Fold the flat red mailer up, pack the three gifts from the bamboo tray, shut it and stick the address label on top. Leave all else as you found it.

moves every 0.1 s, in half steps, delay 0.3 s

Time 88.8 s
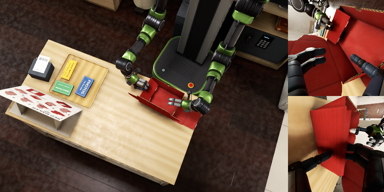C571 R506932407574547452546412485026t500481625i512525631m488523632e519888503 L542918383414544527549586516055t500542632i512470630m488470630e617887442

Rt500504499 L505504525564448498500
L505504522562450497500
L505504522563450495500t500500501
Rt500503500i500484495 L505504522563450495500t500502501
L504504524563450495500
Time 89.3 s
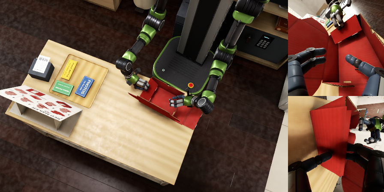C571 R506932407574547452546412485025t500483624i512525631m488523632e519888503 L543918387408537513536567565043t500530629i512470630m488470630e620889447

Rm500483494 L504504524562450497500
Rt500502500 L502504520554456497500
L503504513537470499500
hold
hold
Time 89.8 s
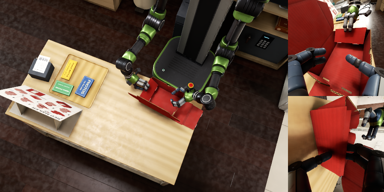C571 R506932407574547452546412485025t500483624i512525631m488523632e519888503 L544919391408539497510531594044t500531629i512470630m488470630e624892456

Ri500485495
hold
hold
hold
hold
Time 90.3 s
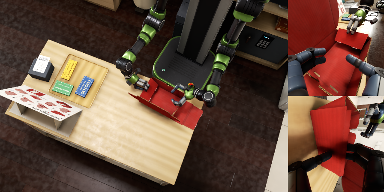C571 R506932407574547452546412485025t500483624i512525631m488523632e519888503 L544919392409540491497516599044t500531629i512470630m488470630e626893460

L497502500
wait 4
Lt500509505i500492505m500492505
Lt500531511i500470511m500470511
Lt500554506i500444506m500445506
Lt500559494i500442496m500442496
Li500456487m500455487
hold
Lt500509494
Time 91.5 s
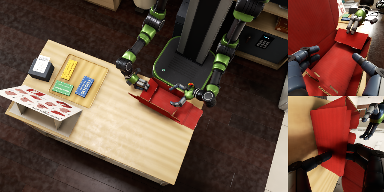C571 R506932407574547452546412485025t500483624i512525631m488523632e519888503 L544920392409540491497516599099t500559640i512442642m488442642e626893460

hold
L497502497
L488508496499502507500i500499499
L478518492497502513500
L477534494497504513500
